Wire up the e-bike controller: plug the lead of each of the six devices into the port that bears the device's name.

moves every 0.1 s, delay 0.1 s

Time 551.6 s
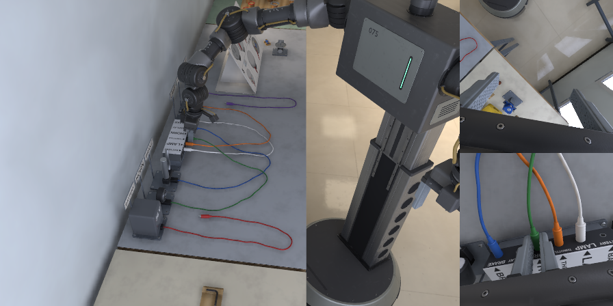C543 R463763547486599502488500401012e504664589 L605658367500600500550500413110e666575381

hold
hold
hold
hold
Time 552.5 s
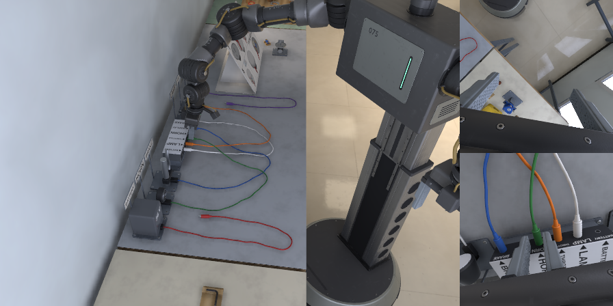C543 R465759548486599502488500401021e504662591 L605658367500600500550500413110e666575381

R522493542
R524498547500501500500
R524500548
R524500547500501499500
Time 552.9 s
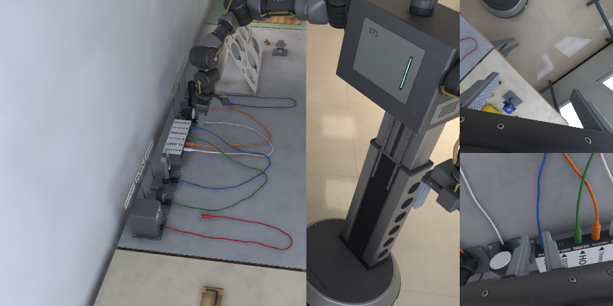C543 R474756567486599502487500401021e510657608 L605658367500600500550500413110e666575381

R524501547500502499500
R524501546
R524500547500501500500
R524500548500501500500
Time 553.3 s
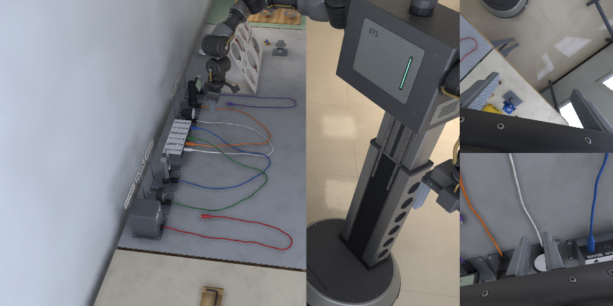C543 R484756587486599502485500401021e520653625 L605658367500600500550500413110e666575381

R524501548500502500500
R524502547
R523506545500501500500
R521510542
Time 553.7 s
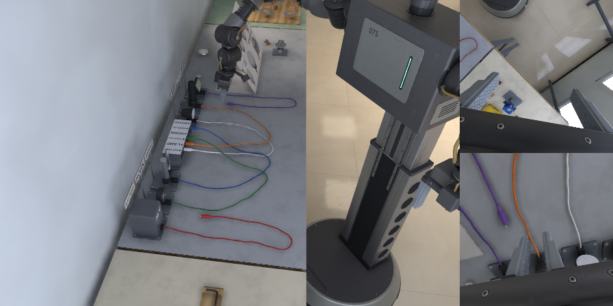C543 R494757608486599503483500401021e533647638 L605658367500600500550500413110e666575381

R516512532
R511512521
R505508510
R501502503500501500500
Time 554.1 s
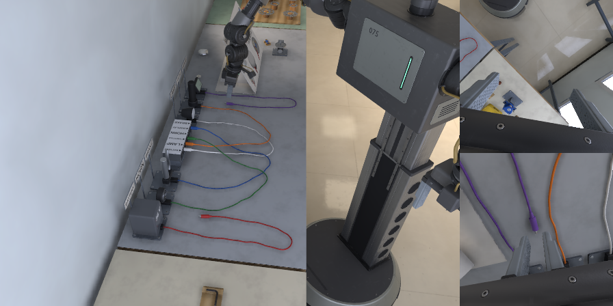C543 R500762620486599503483500401021e539644643 L605658367500600500550500413110e666575381

hold
hold
R501508500
R501516499500499500500
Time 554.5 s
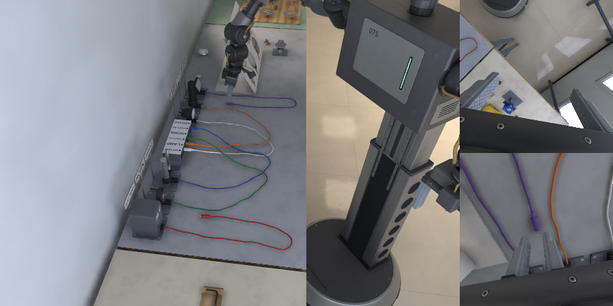C543 R500762620486599503482500402021e539644643 L605658367500600500550500413110e666575381

R501523499
R500526499
R500521499
R500513500e492507493
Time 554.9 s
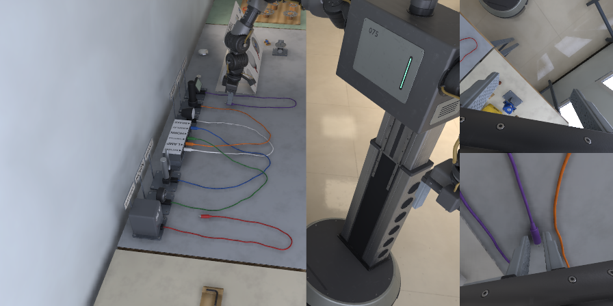C543 R500772620486599503483500401021e535649640 L605658367500600500550500413110e666575381

R501506500
hold
hold
R500500500500500500480
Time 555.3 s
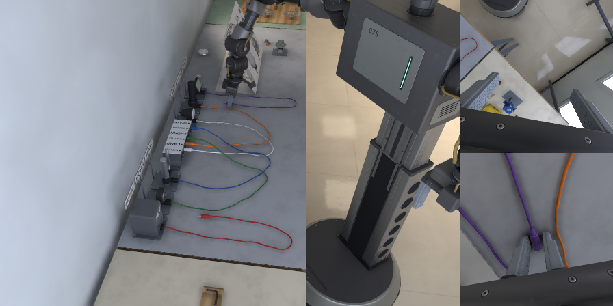C543 R500775620486599503483500401021e533651638 L605658367500600500550500413110e666575381

hold
hold
hold
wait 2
R499490499
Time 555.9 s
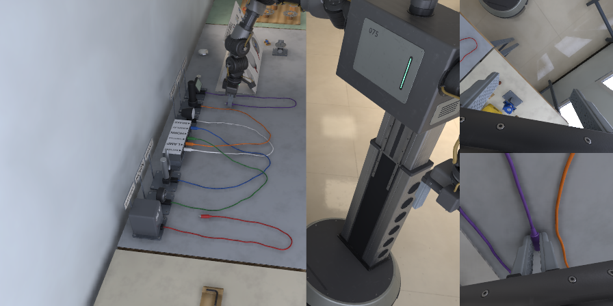C543 R500775620486599503483500401012e533651638 L605658367500600500550500413110e666575381

R498479496
R495467489
R492461482
R486467470500499500500
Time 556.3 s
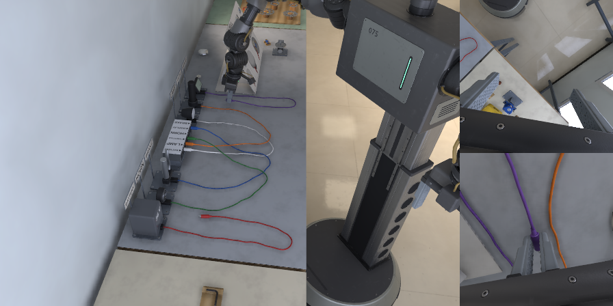C543 R499767618486599502483500401012e536647641 L605658367500600500550500413110e666575381

R481479459
R478490453500499499500
R477497451500499499500
R477501451500499500500
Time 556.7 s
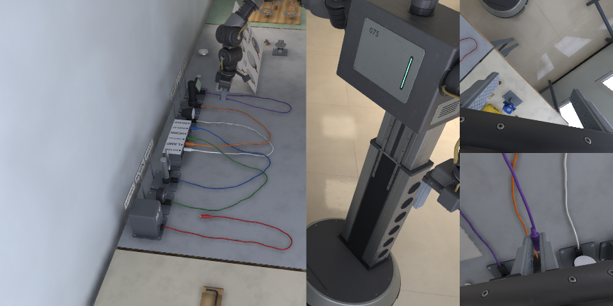C543 R492756602486599502484500401012e531647637 L606658367500600500550500413110e666575381

R477501451500498500500
R478500451e470511464
R479499451500499501500e471509461
R478499451500499501500
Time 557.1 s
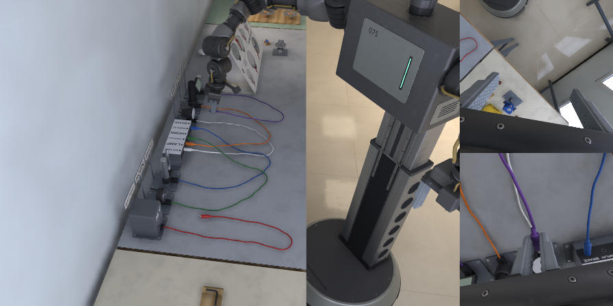C543 R483757580487599502486500401012e518654623 L605658367500600500550500413110e666574381

R478501452
R479505457500499500500
R481510464
R487515480
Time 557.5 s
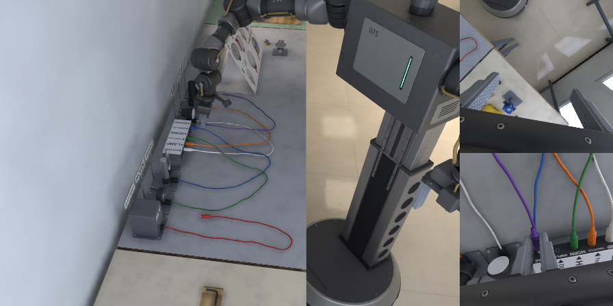C543 R474757560486599502488500401012e508658605 L605658367500600500550500413110e666574381

R493517494
R497511501
R499504502
hold
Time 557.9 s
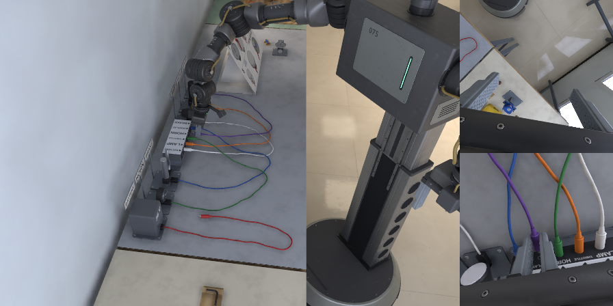C543 R470763554486599502488500401012e506662598 L605658367500600500550500413110e666574381

hold
R497499500
R494499501
R492499502
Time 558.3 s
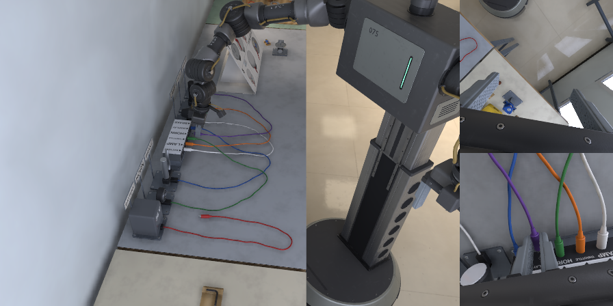C543 R469763555486599501488500401012e506662598 L605658367500600500550500413110e666574381

R493500502
R492500501
R491500501
R488500502501500502500
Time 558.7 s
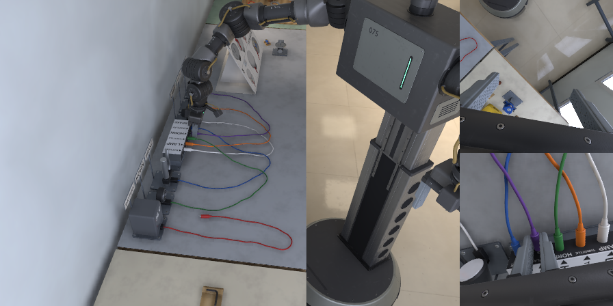C543 R466763555487599501488500401012e506662596 L605658367500600500550500413110e666574381

R485500502
R482500503500501504500
R479500503500501505500
R479500503
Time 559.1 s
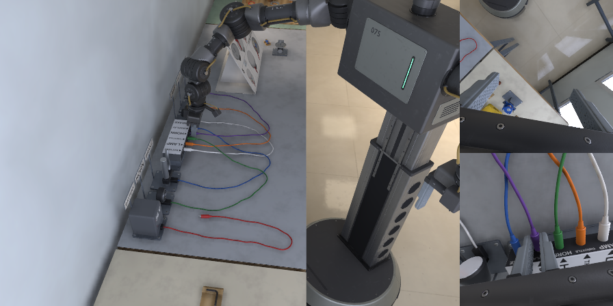C543 R465763555487599502489500401012e506663595 L607658367499600500550500413110e666574381

R484500503
R490500502500501503500e499495502
R496500501500501502500
R499500500500501501500
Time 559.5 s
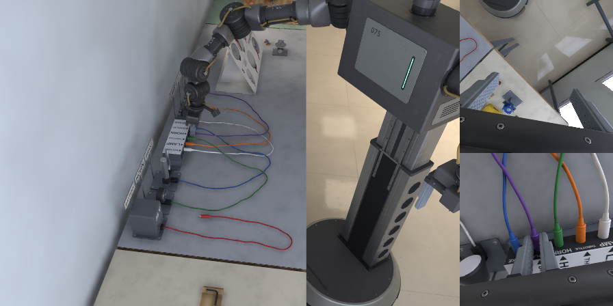C543 R464763555487599502489500401012e505662594 L606658367499600500550500413110e666575381

R501500500
hold
hold
hold
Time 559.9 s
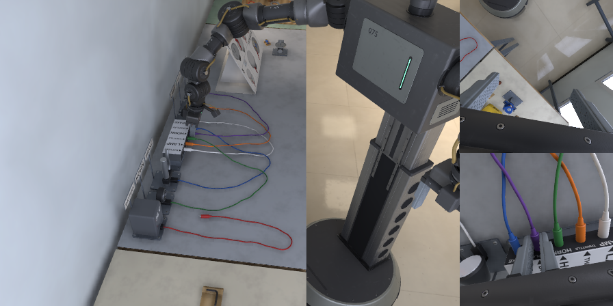C543 R464763555486599502488500401012e505662595 L605658367500600500550500413110e666575381

hold
R501500499500500500510
R501500500500500500509
hold
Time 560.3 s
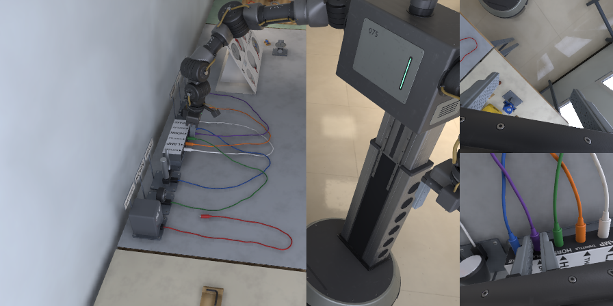C543 R464763555486599502488500401020e505662595 L605658367500600500550500413110e666575381

hold
hold
hold
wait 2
R502490499
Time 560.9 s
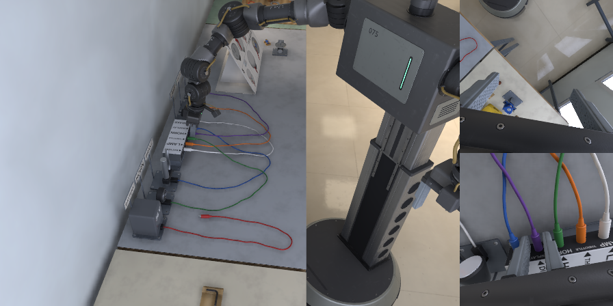C543 R464763555486599502488500401021e505662595 L605658367500600500550500413110e666575381

R504481496
R506481481
R508487464
R508493452500499500500
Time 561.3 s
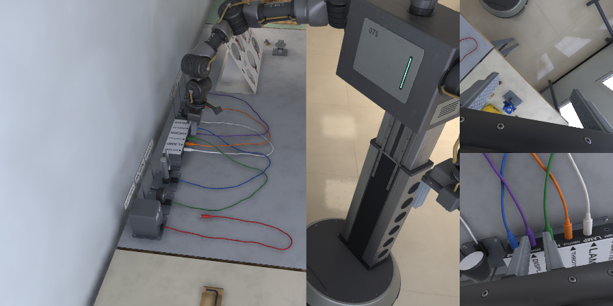C543 R467757550486599502488500401021e505659596 L605658367500600500550500413110e666575381

R508498447500499501500e490503461
R508500445500499502500
R508500446500498502500
R508500447500497502500
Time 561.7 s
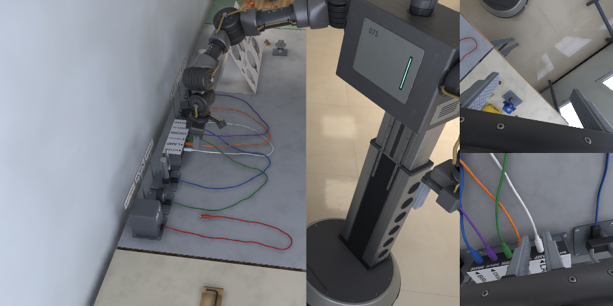C543 R470756527484599502489500401021e501661580 L605658367500600500550500413110e666574381

R508500447500498503500
R508500447501498503500
R508500446501497503500e503502450
R508500446500497503500e505499449
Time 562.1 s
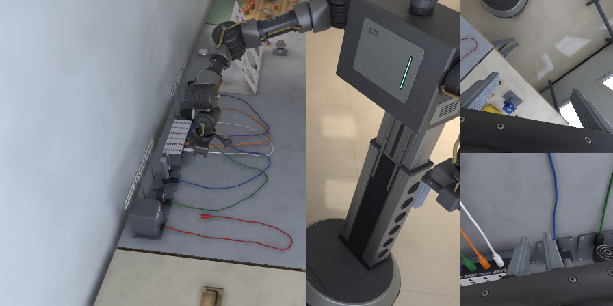C543 R474756504480598502493500400021e501664560 L605658367500600500550500413110e666575381

R508500447500498503500
R507500448500498503500
R508501448500498502500
R508506449500498502500
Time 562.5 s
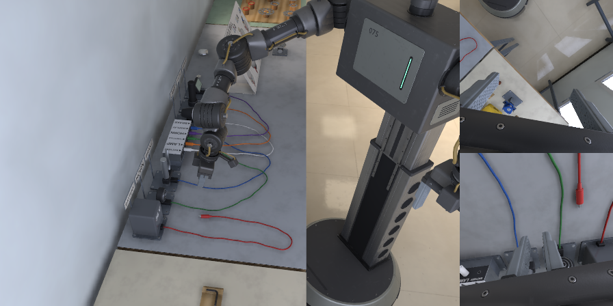C543 R478756481476597501497500400021e505665537 L605658367500600500550500413110e666575381

R507510452
R506512462
R504511476
R502507489
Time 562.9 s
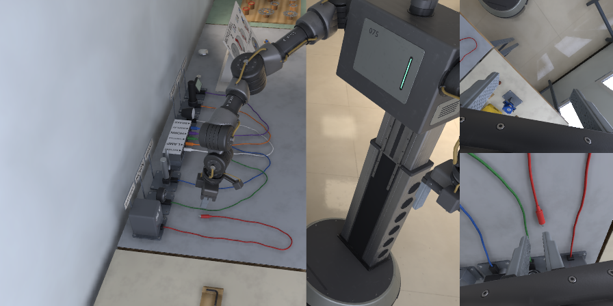C543 R481761463475597501498500400021e517667515 L605658367500600500550500413110e666575381

hold
R499500501499499501500
hold
hold
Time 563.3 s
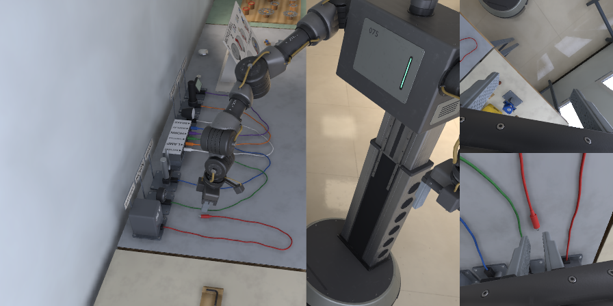C543 R481762461474597500499500400021e520669512 L605658367500600500550500413110e666575381

R501508500
R501516499501498500500
R501523500
R500525499500498500500
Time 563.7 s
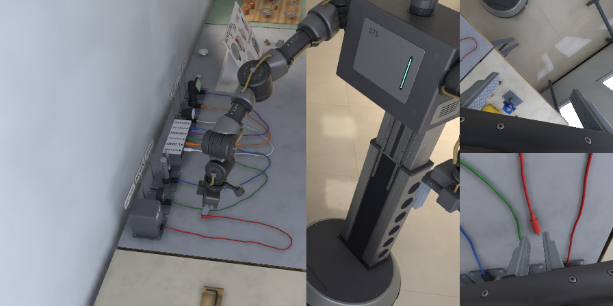C543 R482766461474597500500500400021e522671510 L605658367500600500550500413110e666575381

R500522500
R500514500
hold
hold
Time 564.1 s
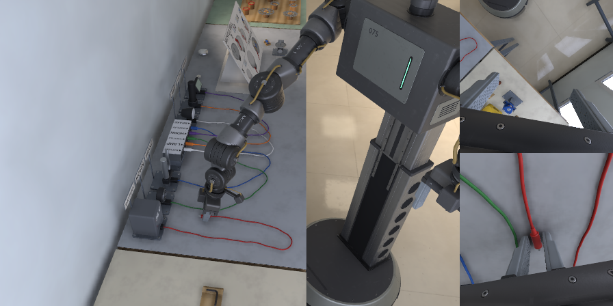C543 R482774461474597500502500400021e530677504 L605658367500600500550500413110e666575381

R500500500
R500501500500500500480
hold
hold
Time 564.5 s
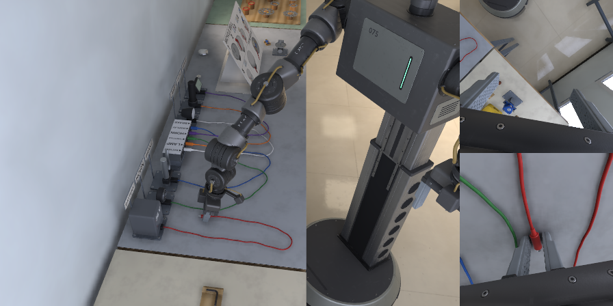C543 R482775461474597500502500400013e532677503 L605658367500600500550500413110e666575381

hold
hold
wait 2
R499490502
R498478506
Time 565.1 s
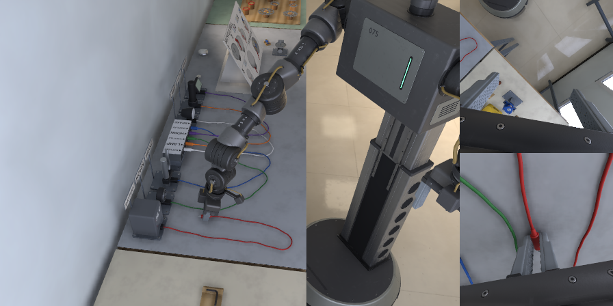C543 R482774461474597500502501400012e532677503 L605658367500600500550500413110e666575381

R496465514499501500500
R495459523
R493467536500502499500
R491480547500503499500
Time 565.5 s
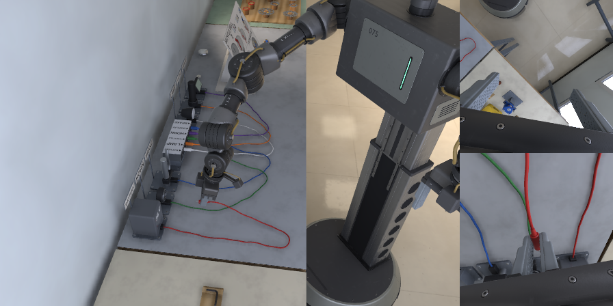C543 R480760468473596499501500400012e515669519 L605658367500600500550500413110e666575381

R489491553500504499500
R488497555500504500500e483497552
R489500555501504500500e487495550
R489500555500504499500
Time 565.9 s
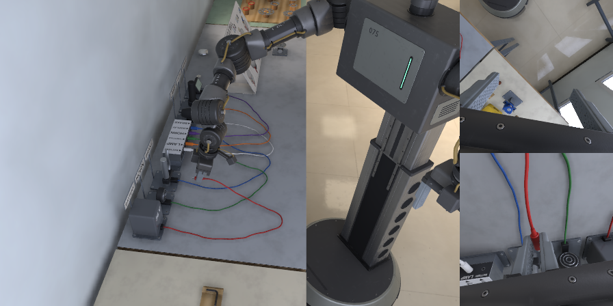C543 R475756490474596501495500400012e505667542 L605658367500600500550500413110e666575381

R489500556500504499500
R489501554500504500500
R489505549500503500500
R489510542500502500500
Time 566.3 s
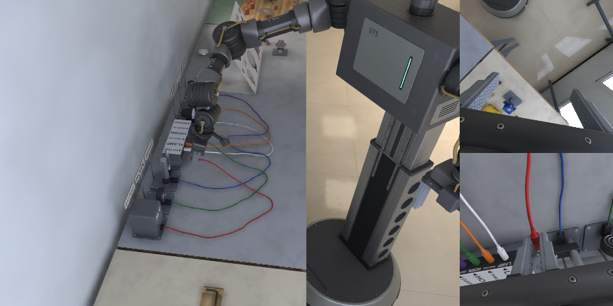C543 R469757514474597503489500401012e501666564 L605658367500600500550500413110e666575381

R491515525
R493518509e502505500
R496512500501500500500
hold
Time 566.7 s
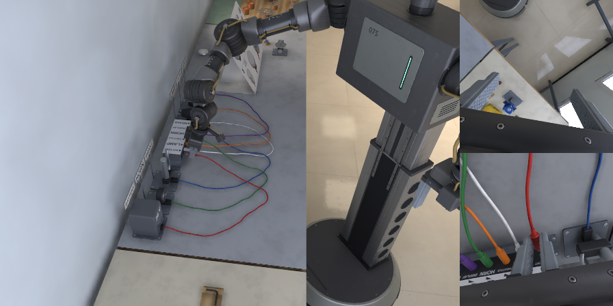C543 R466763523475597503488500401012e502668572 L605658367500600500550500413110e666574381

hold
hold
hold
R500500501
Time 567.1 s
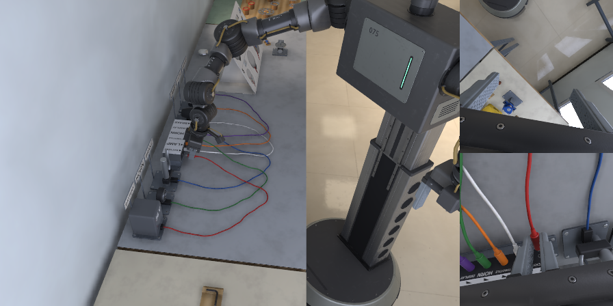C543 R466763523475597504488500401012e502668571 L605658367500600500550500413110e666574381

hold
hold
hold
R501500501
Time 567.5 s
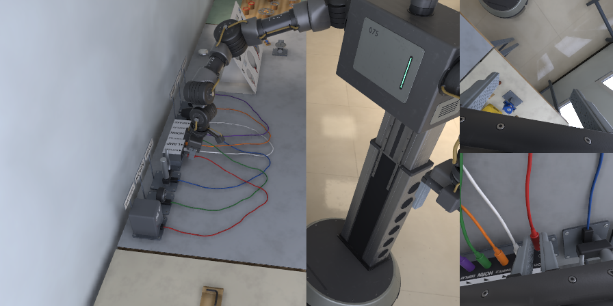C543 R466763523475597504488500401012e502668571 L605658367500600500550500413110e666574381

hold
hold
R496500501
R493499501
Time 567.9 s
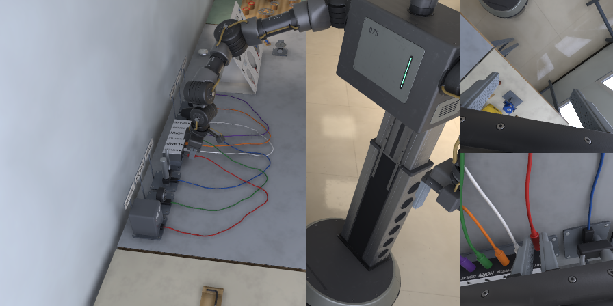C543 R466763523475597503488500401012e502668571 L605658367500600500550500413110e666574381

R492499501
R493500501
R492500501
R491500502
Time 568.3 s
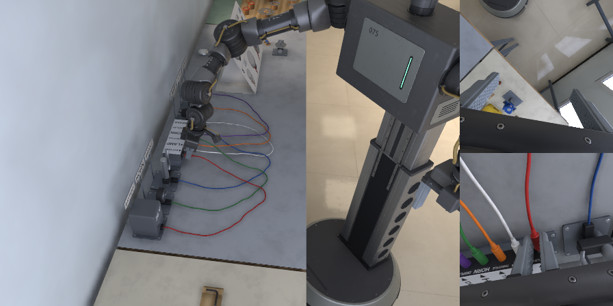C543 R462763523475597503488500401012e502667571 L605658367500600500550500413110e666574381

R489500502500500502500
R486500503
R483500503500501504500
R481500503500501505500
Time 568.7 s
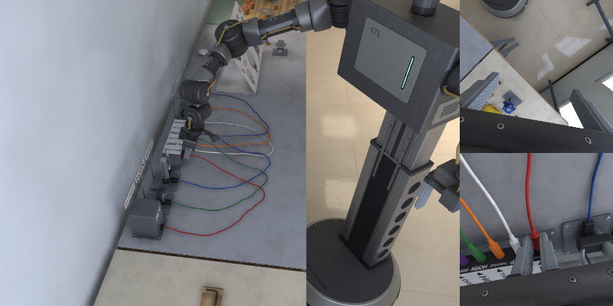C543 R461763524475597503489500401012e502668570 L606658367499600500550500413110e666574381

R483500503
R484500503
R490500502500501503500
R496500501500501501500
